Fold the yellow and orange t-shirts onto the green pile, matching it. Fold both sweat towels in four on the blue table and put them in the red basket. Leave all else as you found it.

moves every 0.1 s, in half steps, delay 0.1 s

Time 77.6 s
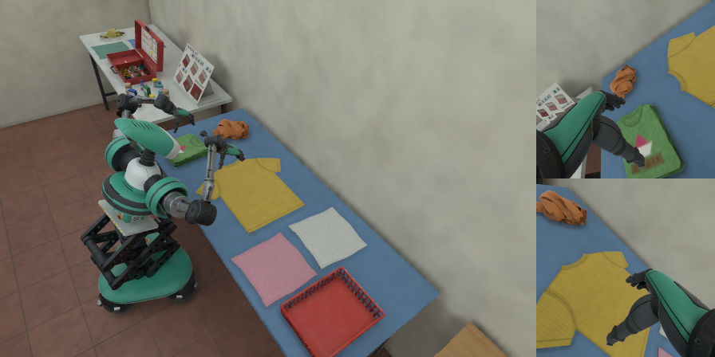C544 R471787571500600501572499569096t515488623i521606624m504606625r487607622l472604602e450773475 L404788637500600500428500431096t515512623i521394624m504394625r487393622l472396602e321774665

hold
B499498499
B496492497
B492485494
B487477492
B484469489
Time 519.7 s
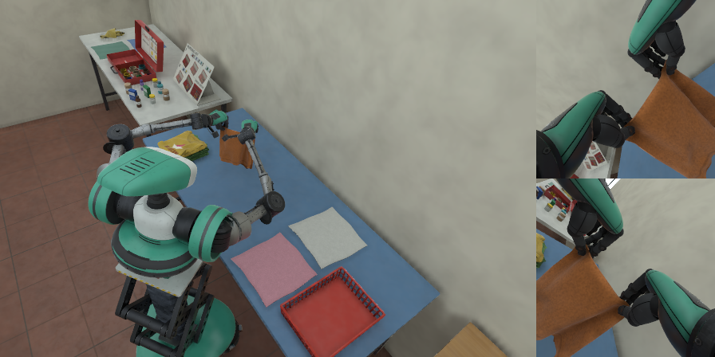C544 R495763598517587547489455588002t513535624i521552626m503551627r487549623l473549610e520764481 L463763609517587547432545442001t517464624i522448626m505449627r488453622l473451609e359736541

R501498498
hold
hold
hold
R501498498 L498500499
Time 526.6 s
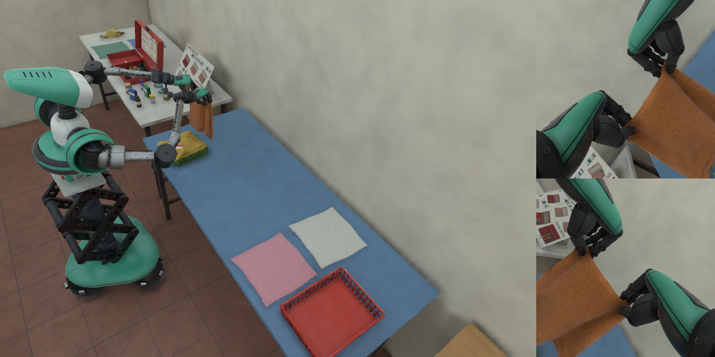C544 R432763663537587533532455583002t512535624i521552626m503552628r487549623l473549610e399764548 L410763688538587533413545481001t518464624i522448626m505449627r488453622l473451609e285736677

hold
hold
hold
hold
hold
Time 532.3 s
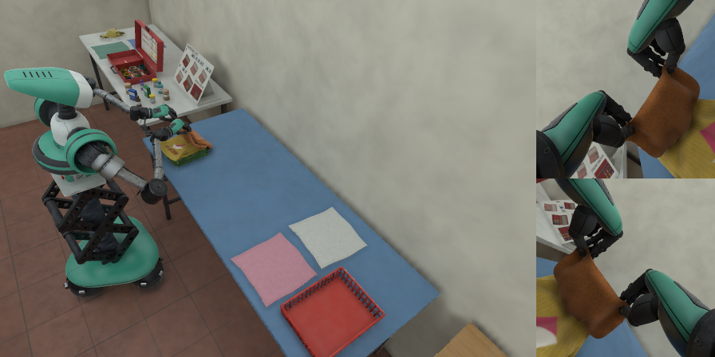C544 R405798639552573544523438575002t511535624i521552626m503552628r487549623l473549610e389792516 L383797664552573544422562490001t518464624i522447626m505449627r488453622l473451609e264763681

R475530479 L475532479
R475532479 L475532479499500502500
R475534477 L473536478
R475534477499500502500 L475534479499500502500
R475536477 L475534479499500502500
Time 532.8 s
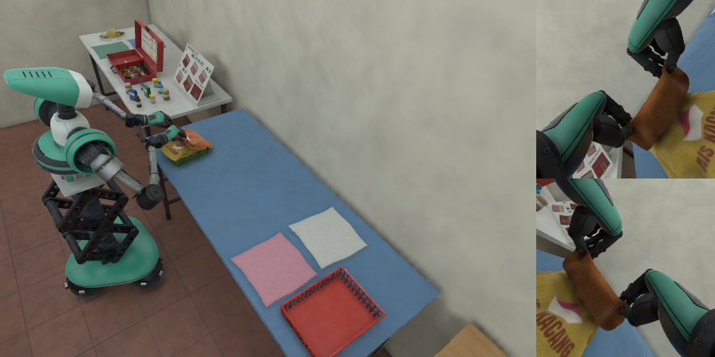C544 R398807633551574544523439575002t511535624i521552626m503552628r487549623l473549610e385795510 L376807658551574544422561489001t518464624i522447626m505449627r488453622l473451609e261767680

R473536478497500503500 L474534481
R473534478 L475536479497500503500
R477532479497502503500 L475536479497500505500
R478532480495500505500 L476532481497500505500e496506499
R482530483495500505500e497500489 L479530484497500505500
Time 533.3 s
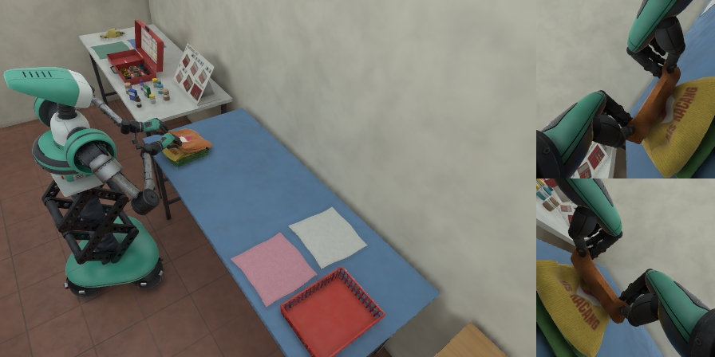C544 R392816628549576542525441577002t511535624i521552626m503552628r487549623l473549610e382797505 L370816653549576542420558488001t518464624i522447626m505449627r488453622l473451609e259770679

R485526486495500505500e498498491 L485526488495500505500
R488522491494500507500e499498496 L488522491494500507500
R489518493494500509500 L491518494494500509500
R495514495491500510500 L493514496491500510500
R497512495491500510500 L497512497491500510500
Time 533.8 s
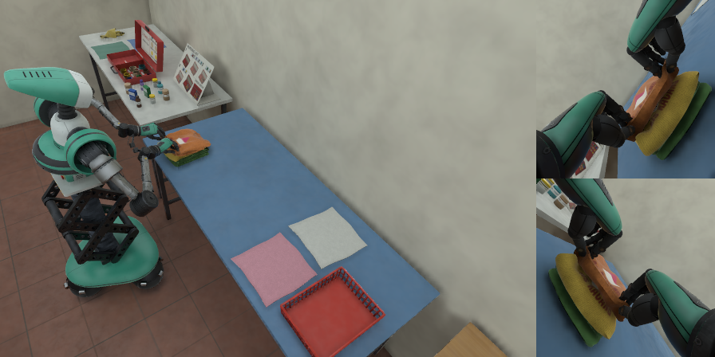C544 R389822625544581538529447580002t511535624i521552626m503552628r487549623l473549610e382797504 L367822651544581538416553485001t518464624i522447626m505449627r488453622l473451609e259771679

R499506498494500507500 L499506498494500507500
hold
R500498500499500502500 L498500499499500502500
hold
hold
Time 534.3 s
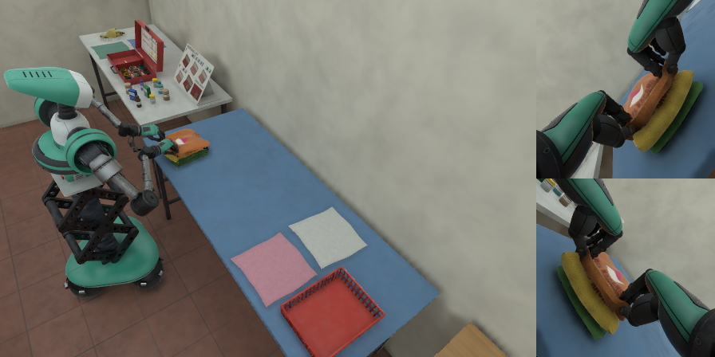C544 R388823625541584536530450581002t511535624i521552626m503552628r487549623l473549610e382796504 L367823650541584536415549483001t518464624i522447626m505449627r488453622l473451609e259770679

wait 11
Rt509541480 L500498500t502462480
R499500498498500501500t508536483i498480490m502487492r500500499l499503500 L499498498498500501500t502466484i496523489m500511493r500498500l499498500
R497500495495500503500t505517494i499497498m501501496r500510500l496511501 L497496497495500503500t499485494i498504497m499497497r499489501l498492501
R495498495494500507500t503494500i500513500m498515500r500515500l498519501 L495496497495500505500t497506500i499489499m500486498r499480500l498483501
R495496495494500507500t502488500i500516500m497514498r500515499l501518500 L495496497494500507500t497513501i499485499m501484499r500484500l500482500
R493496496494500507500t502485501i500516499m498514498r501509499 L495496495494500509500t498516501i499485498m501484499r501492499l501489499
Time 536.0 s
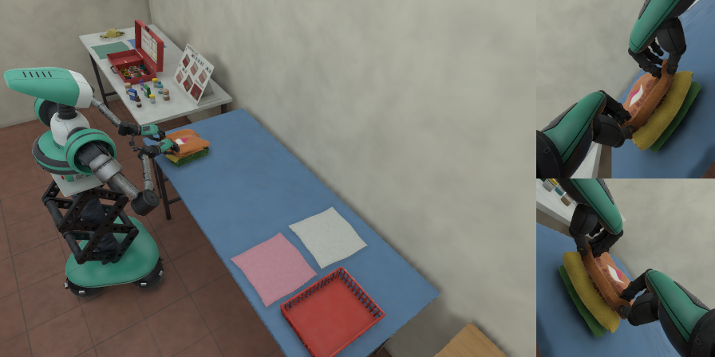C544 R388823624539586533532454583012t514534624i521560626m505562627r487561623l470564611e383796505 L366822650539586533413547482010t516465623i521440626m503440625r487438622l470438610e258769679

R493494496494500509500t501491500i500509499m499507498r501507499l502506499 L493494494494500509500t499510500i500491499m501492500r501494500l501493499
R493494496494500509500t500497500i500502499m499502500 L493494494494500509500t500503500i500498500m500498500l501496500
R493492494494500509500i500499500r500503500 L493492494492500508500t500499500m500501501r500497500l501497500
R493494494492500508500t500501500 L495492495492500508500
R495494495492500506500 L495494497494500507500t500499500
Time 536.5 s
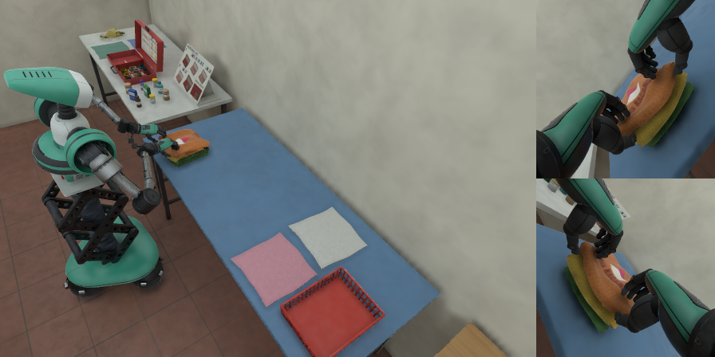C544 R386821623533590528535461585033t515523624i521570625m504570625r488570621l473572610e384794506 L364821648533590528410539479032t515477624i521430625m504430625r488430622l472428609e258767680

R497494497494500507500 L495494497496500507500
R497494497497500505500 L497494497497500505500
R497496497497500503500 L499496498497500503500
hold
hold
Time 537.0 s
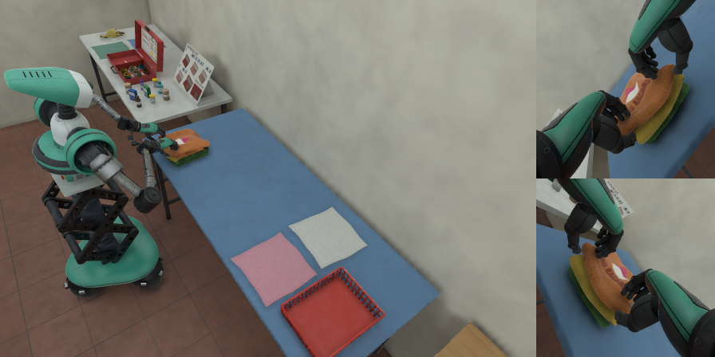C544 R385820622529593524537466587032t515524624i521570625m504570625r488570621l473572610e385794507 L363820647529593524409534478031t515476624i521430625m504430626r488430622l473427609e258766680

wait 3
R502498501
hold
hold
R500500500
hold
L498498499
R496494499497500503500 L499492498497498503500
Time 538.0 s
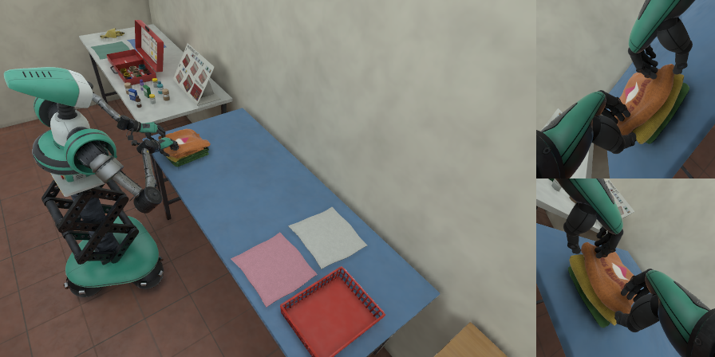C544 R385820622529593524537466587032t515524624i521570625m504570625r488570621l473572610e385794507 L363820647529593524409534478031t515476624i521430625m504430626r488430622l473427609e258766680

R495486497494500509500 L497488497494498509500
R497480497493500511500 L497482495491500510500
R499480498491500512500 L497480497491500510500
R498478499491500512500 L498476499489500511500
R500474500491500512500 L500474500489500511500e507472506
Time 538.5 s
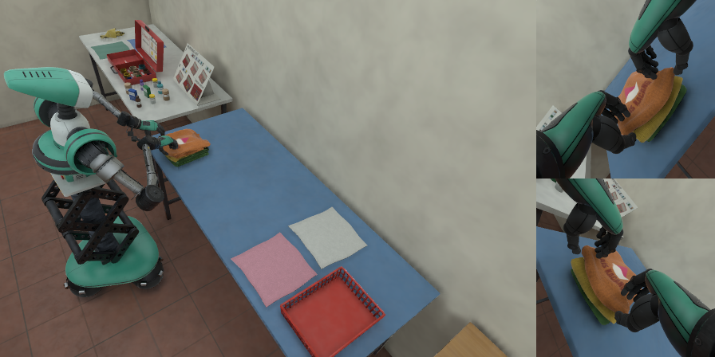C544 R384816621520596518539475589031t515524624i521570625m504570625r488570621l473572610e388792510 L362816646521596518406525475031t515476624i521430625m504430626r488430622l473427609e259762681

R500472500491500510500 L502472501491500512500
R504470501489500510500 L504468501491500510500
R509466506491500510500e518482527 L507466506491500510500
R511466511491498510500 L510466511491500510500
R515466514494500509500 L517466515494500509500
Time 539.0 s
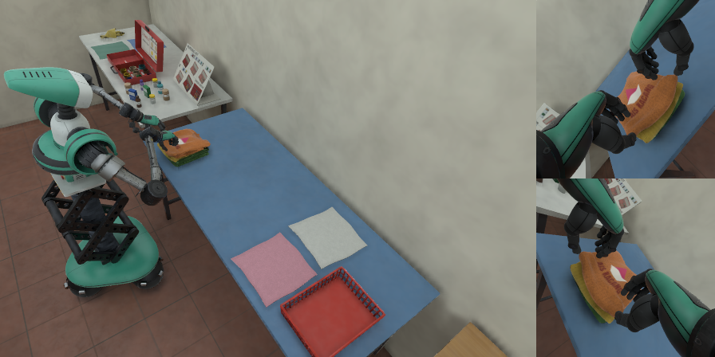C544 R385808622510599509541487590031t515524624i521570625m504570625r488570621l473572610e392789516 L363808647511599509404513474031t515476624i521430625m504430626r488430622l473427609e261756682

R521468516494500507500 L521466516494500507500
R523470516495500505500 L520470518494500507500
R522470518495500505500 L520470518495500505500
R520472518497500505500 L520472518497500505500
R520474518497500503500 L520474518497500503500
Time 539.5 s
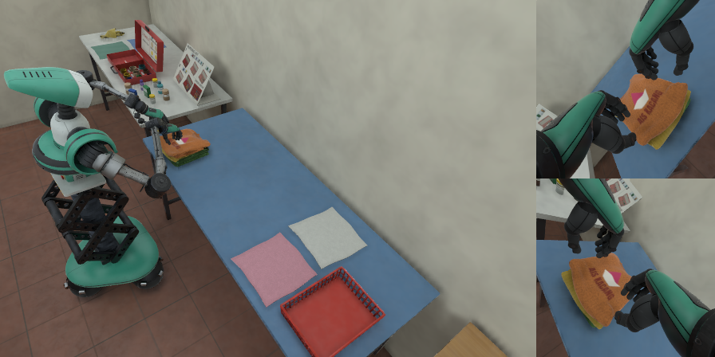C544 R390801626506600505541493591031t515524624i521570625m504570625r488570621l473573610e394786524 L368801651506600505404507473031t515476624i521430625m504430626r488430622l473427609e265752682

R514484510 L513484512
L505494503
hold
hold
R503504505503506505500t500497500i500503500m500503500r500503500l500503500 L506504502497496497500t500503500i500497500m500497500r500497500l500497500
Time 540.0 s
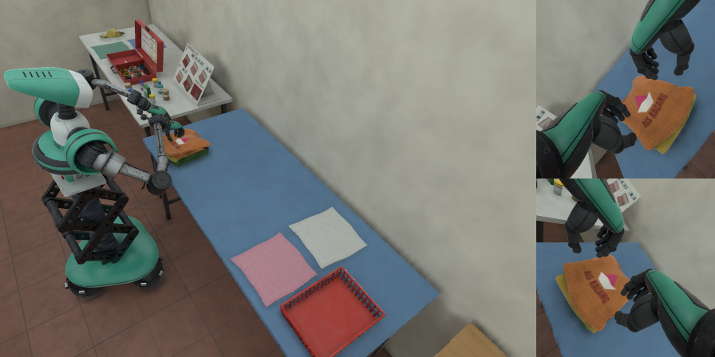C544 R391799627505600505542493591032t515524624i521570625m504570625r488571621l473573610e395785525 L370799653506600504404507473031t515476624i521430625m504430626r488430622l473427609e266751682

R509510513506510508500t500491500i500508500m500509500r500509500l500509500 L513510506491490496500t500509500i500491500m500491500r500491500l500492500
R510514515508514510500t500487500i500512500m500512500r500512500l500510500 L516516508487486494500t500512500i500488500m500488500r500487500l500488500
R510516515509514513500t500490500l500507500 L518518509487486493500
R511520513511516513500l500505500 L517520507487484493500t500505500
R511524513511516513500 L515524506486484492500r500499500
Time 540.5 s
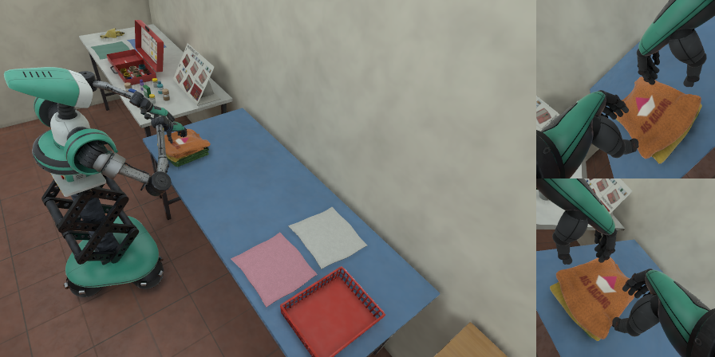C544 R394803631497599511552492585056t515511624i521582625m504583625r488583621l472584610e393788525 L374803654510599495408508462056t515488624i521418625m504418626r488417622l473415609e267755682

R510526511511518513500 L515526506484482490500e501514498
R510530509511518513500 L513530507484482490500
R507532506513518514500 L509532506484482492500
R505534503510518515500 L505536503486482492500
R503534503509514513500 L501536502489486493500
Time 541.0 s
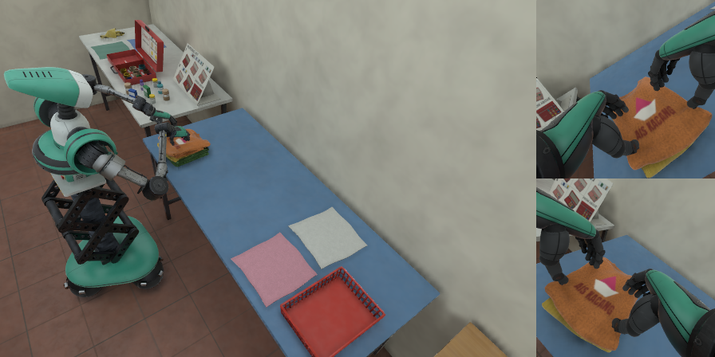C544 R395810633487597522566492575057t515511624i521583625m504583625r488583621l472586610e389793523 L377810655520597484416508447057t515489624i521417625m504417626r488416622l473415609e266760681

R502534501506510508500 L500536500493492494500
R500536500 L499536502497496497500
R498536499 L500536500498498499500
R498536499 L500534500
R500534500 L498532499
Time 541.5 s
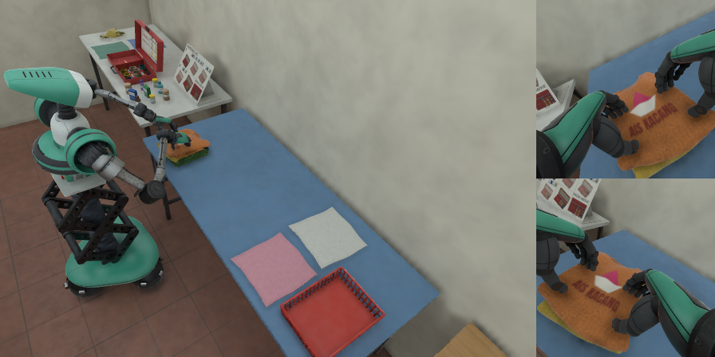C544 R396820634485595525569492572057t515511624i521583625m504583625r488583621l472586610e386797520 L377820655523596481418508443057t515489624i521417625m504417626r488416622l473415609e266765680

R500520500 L498520499
R498508499
hold
L500500500
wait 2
R500500500 L501500498
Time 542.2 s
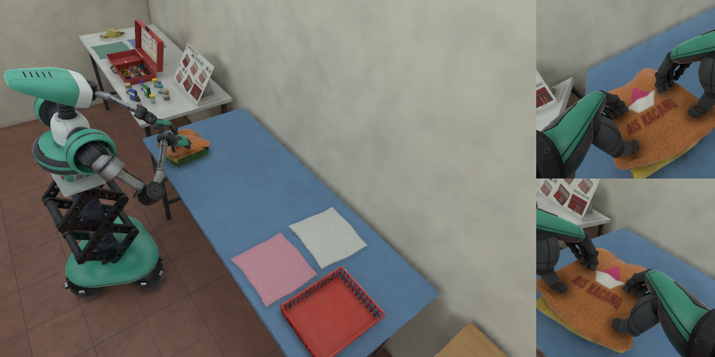C544 R396822634485596525569492572057t515511624i521583625m504583625r488583621l472586610e385797520 L377822655523596481418508443057t515489624i521417625m504417626r488416622l473415609e266766680

L501502498
R499502502
L500502500
R499502502 L500502500
R500502500 L500504500
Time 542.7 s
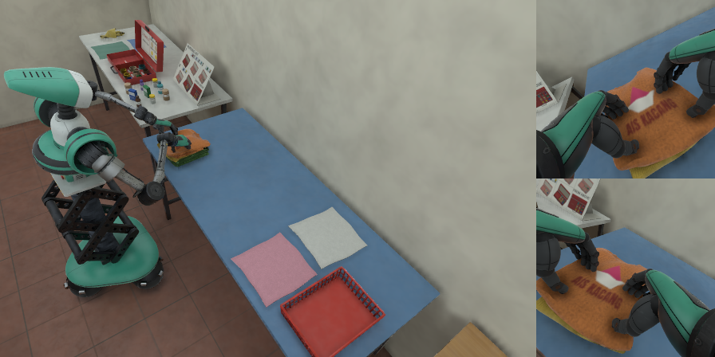C544 R396823634485596525569492572057t515511624i521583625m504583625r488583621l472586610e385798520 L377823655523596481418508443057t515489624i521417625m504417626r488416622l473415609e266766680

hold
R500502500 L501502498
R500504500 L502502499
hold
R498502499 L500504500
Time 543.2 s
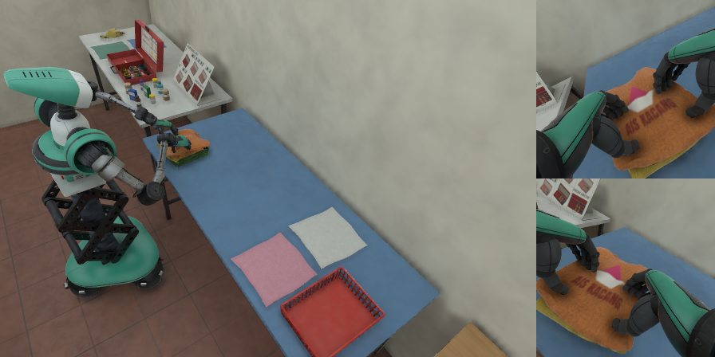C544 R396824634485596525569492572057t515511624i521583625m504583625r488583621l472586610e385798520 L378824655523596481418508443057t515489624i521417625m504417626r488416622l473415609e266767680

R498502501
L500504500
R500502500
R500502500 L501502498
R500502500 L501502498
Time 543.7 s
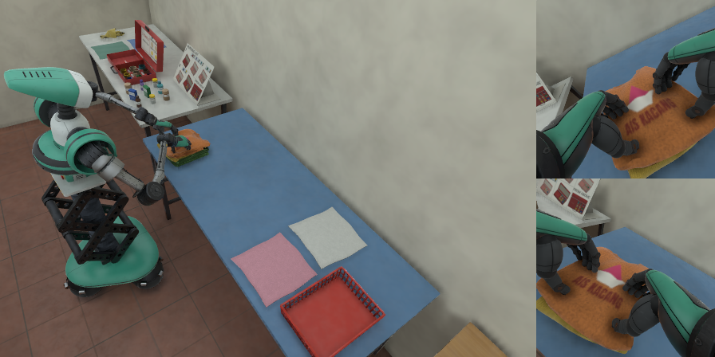C544 R395824634485596525569492572057t515511624i521583625m504583625r488583621l472586610e384798520 L378825655523596481418508443057t515489624i521417625m504417626r488416622l473415609e267767679

hold
Lt501500500
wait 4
R500500500 Lt500501500
R500502500 L500502500
hold
R499504502 L501504498
hold
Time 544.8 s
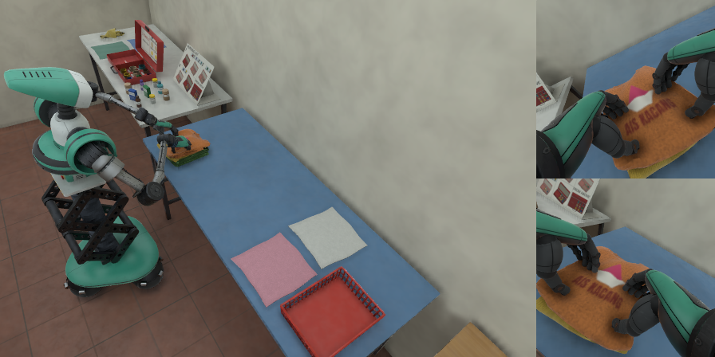C544 R395825634485596525569492572057t515511624i521583625m504583625r488583621l472586610e384798520 L378825655523596481418508443057t515490624i521417625m504417626r488416622l473415609e267767679

R498504501 L502504499
L502504501
R499504502
L501502498
R500502500 L501502498t500500501
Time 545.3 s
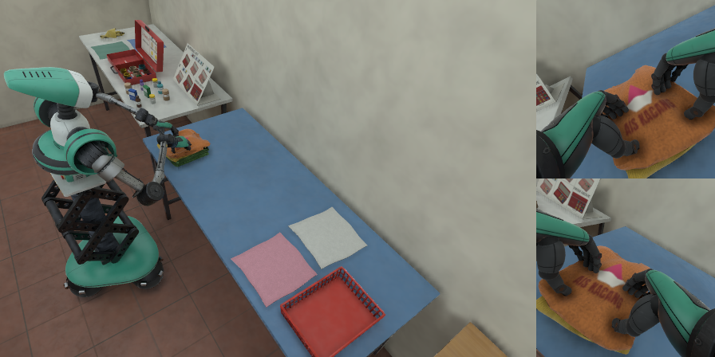C544 R395826635485596525569492572057t515511624i521583625m504583625r488583621l472586610e384799521 L378826655523596481418508443057t515490624i521417625m504417626r488417622l473415609e267768679

hold
R500502500 L500502500
hold
Li500501500m500501500r500502500l500502500
Lt500496499i500503500m500502499r500507500l500506500
Lt500490499i500506500m500503499r500506500
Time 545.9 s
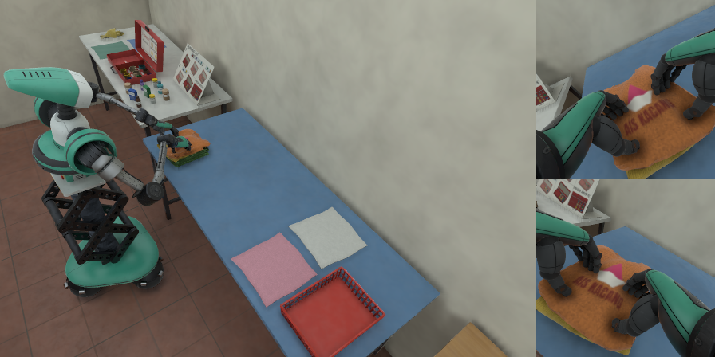C544 R395826635485596525569492572057t515511624i521583625m504583625r488583621l472586610e384799520 L378826655523596481418508443053t515487625i521419625m504419625r488420622l473419609e267768679

Lt501486498i500508499m500505499r500506500l500505500
Lt500492499m500505500r500506500l500505500
Rt500497500i500504500m500504500r500504500l500503499 Lt500498500i500502500m500502500r500504500l500503500
R501502502t500490500i500509500m500510500r500510500l500506499 L504500501t499512502i500490503m500491502r500491502l499491500
R503502505t500482500i500514500m500515500r500514500l500509497 L505500503t499527501i500477502m500477502r500478501l499477496
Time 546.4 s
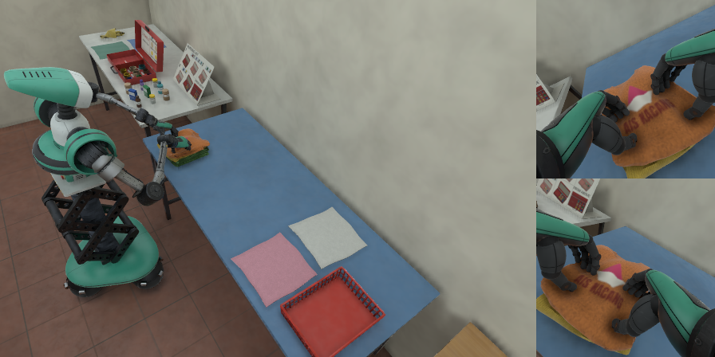C544 R395826635485596525569492572065t515507624i521587625m504587625r488588622l472589609e384799521 L378826655523596481418508443044t515481625i521423626m504421625r488423623l472421610e267768679

R505500505t501477497i500515500m501520499r500513500l500511496 L505500503t500531498i500475499m500475500r500473499l500477494
R505500505t501480495i500511500m501520499r500511500l500512494 L505500503t500526496m500481499r500479497l500485494
R505500505i500508498r500507500 L505500503t500519495i500490498m500491499r500483497l500493496
R505500505m500502500r500506500 L505500505t500512496r500488497
R505500505t500503501m499496500 L505500505r500498500
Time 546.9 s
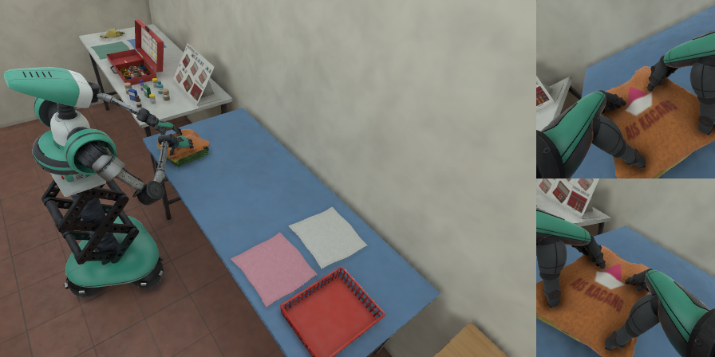C544 R396826636485596525569492572096t516481620i521603625m505611625r488605622l472604602e384799522 L380826656522596481418508443096t516517621i521395624m504394626r488388620l472398603e268768679

R505502505t499506503i500503499 L505500503t499502499r500504501
R503502505 L505498503t499499500r500505502
R503502505 L505498503t499497501
R505502505t500502501 L507500504t499496501
R505502505t500502501 L507502504t499495502
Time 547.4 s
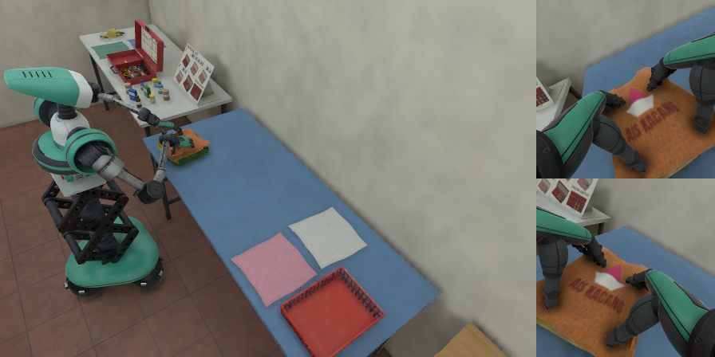C544 R397827638485596525569492572096t515486623i521605625m504607625r488607622l472604602e384799523 L381826657523596481418508443096t515517621i521395624m504394626r488393622l472398604e269768679

R505500505 L505504503t500495502
R505500505t500502501 L506502502t500495502
R505502505 L506502502t500496501
R505502505m501500501 L507502504
R505500505 L507504506t500497501
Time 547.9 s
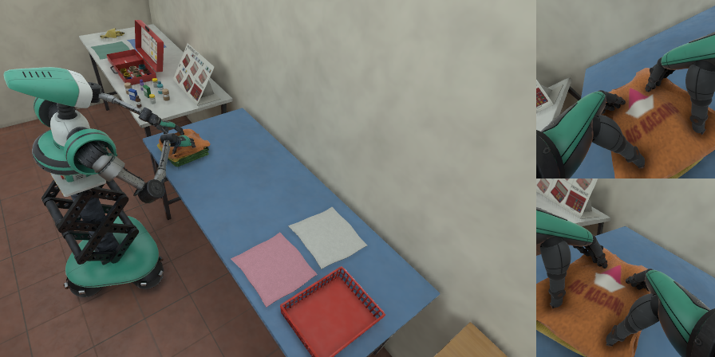C544 R398827639485596525569492572096t516487623i521605625m504606625r488606622l472604602e384799525 L383827657523596481418508443096t515512622i521395624m504394626r488393622l472398604e271768679

R505500505t499502501
R503500505 L504502501
Rr500501500 L502502499
Lr499501500
R500502500 L500502500t500499500
Rm500501499 Lr500500499
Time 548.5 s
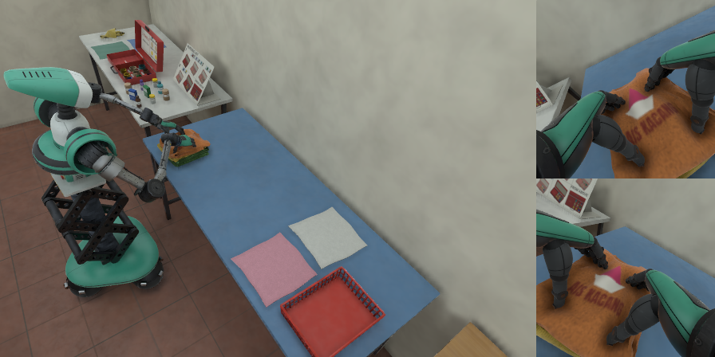C544 R399827639485596525569492572096t515488623i521605625m504606625r488607622l472604602e384799525 L383827658523596481418508443096t515512623i521395624m504394626r487393621l472398603e271769678

Rr499500499 Lt500501500
Rm499501499 Lt500502499
Lt500504499
Lt499504498r500500501
Rr500500501 Lt499504498
R504488499 L499490502t499503498
